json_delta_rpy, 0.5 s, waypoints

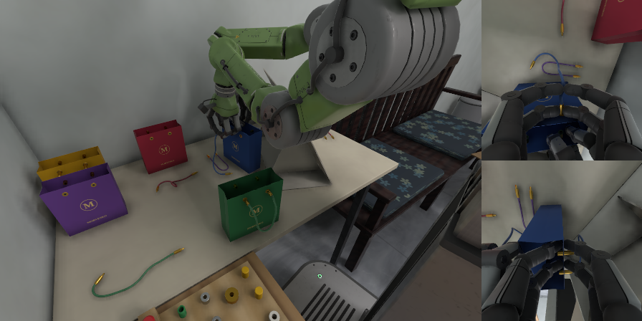R 525 -7 141, -31 1 -95, -4 -100 0, 0, tips 18 -6 146, 18 10 147, -18 10 146, -18 -5 146. L 527 71 126, 18 -1 -98, 98 -4 18, 0, tips 18 10 129, 18 -6 129, -18 -9 129, -18 10 129. Base. Camera -17 477 509, 60 -54 -59, -67 -74 -2

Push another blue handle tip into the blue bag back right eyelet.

{"right": {"position": {"x": -0.1, "y": 0.1, "z": -0.9}, "rotation": {"roll": 0.1, "pitch": 0.1, "yaw": 0.1}, "grip": 0.14, "thumb": {"thumb_x": 0.0, "thumb_y": -10.4, "thumb_z": 0.0}, "index": {"index_x": 0.0, "index_y": 7.4, "index_z": -0.4}, "middle": {"middle_x": 0.0, "middle_y": 7.5, "middle_z": 0.0}, "ring": {"ring_x": 0.0, "ring_y": -11.7, "ring_z": 0.0}}, "left": {"position": {"x": 0.3, "y": -0.3, "z": 0.0}, "rotation": {"roll": 0.1, "pitch": 0.0, "yaw": 0.0}, "grip": 0.24, "thumb": {"thumb_x": 0.0, "thumb_y": 13.5, "thumb_z": 1.4}, "index": {"index_x": 0.0, "index_y": -17.4, "index_z": 1.2}, "middle": {"middle_x": 0.0, "middle_y": -14.4, "middle_z": 1.5}, "ring": {"ring_x": 0.0, "ring_y": 13.7, "ring_z": 1.5}}, "base": {"forward": -0.2, "left": 0.0, "turn_left": 0.0}}
